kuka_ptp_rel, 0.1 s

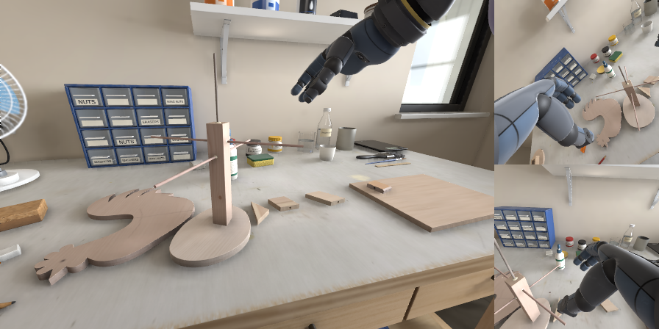R joints 53 35 -24 120 43 -89 74, 541 -184 260, 23 58 -78, 95 -30 6, 64, tips 17 0 106, 26 80 106, 7 80 106. L joints 125 29 -81 102 85 -97 72, 476 102 399, 0 0 -100, -100 0 0, 52, tips 17 -6 106, 26 -74 107, 7 -74 107. Torso joints 362. Camera 244 -21 249, 92 -20 -33, -22 -98 0

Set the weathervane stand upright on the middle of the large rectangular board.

R: PTP_REL {A1 -0.46, A2 -3.08, A3 -1.97, A4 1.15, A5 -4.59, A6 -0.87, A7 4.63}
R: GRIP(64.1)
L: GRIP(52.7)
